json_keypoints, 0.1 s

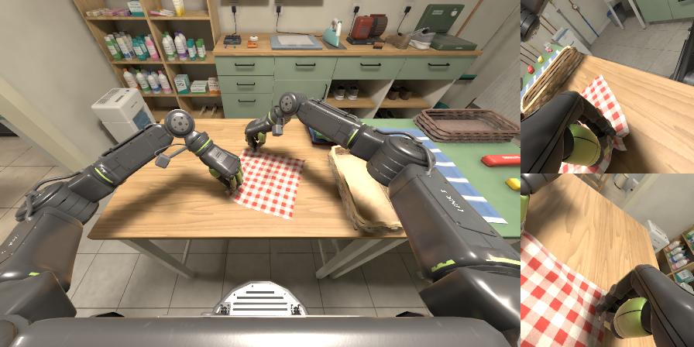R 593 18 37, 3 4 -100, 29 95 5, 0, tips 14 43 124, 22 51 126, 4 51 125, -13 51 121, -27 53 109. L 414 95 40, -2 -7 -100, 38 92 -7, 0, tips 13 -48 120, 19 -56 126, 4 -53 124, -13 -49 122, -28 -51 109. Base. Head 0 50. Camera 100 1 480, 64 0 -77, 0 -100 0
{"right": {"points": [589.7, 13.0, 157.0, 590.0, 8.9, 36.6, 595.9, 27.9, 37.6], "thumb": [13.8, 43.2, 123.5], "index": [22.1, 51.3, 125.9], "middle": [4.0, 50.6, 125.4], "ring": [-12.6, 50.8, 121.4], "little": [-27.4, 52.8, 109.1]}, "left": {"points": [415.6, 103.5, 159.5, 417.3, 104.4, 39.1, 409.7, 85.9, 40.5], "thumb": [13.4, -47.9, 120.4], "index": [18.9, -55.7, 125.7], "middle": [3.8, -52.9, 124.3], "ring": [-12.8, -48.8, 121.8], "little": [-28.0, -50.6, 109.4]}, "base": [0.0, 0.0, 0.000], "head": [-0.001, 0.872]}

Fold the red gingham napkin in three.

{"right": {"points": [587.8, 15.6, 157.7, 588.2, 11.4, 37.4, 594.0, 30.5, 38.4], "thumb": [14.0, 46.2, 122.0], "index": [22.1, 49.2, 125.2], "middle": [4.2, 48.8, 124.5], "ring": [-12.6, 50.9, 121.4], "little": [-27.3, 52.9, 109.1]}, "left": {"points": [415.7, 103.1, 160.4, 417.3, 103.9, 40.0, 409.7, 85.5, 41.4], "thumb": [18.9, -71.0, 107.5], "index": [19.8, -35.3, 116.5], "middle": [4.7, -45.7, 121.1], "ring": [-12.7, -49.6, 121.7], "little": [-27.9, -50.5, 109.4]}, "base": [0.1, 0.0, 0.000]}
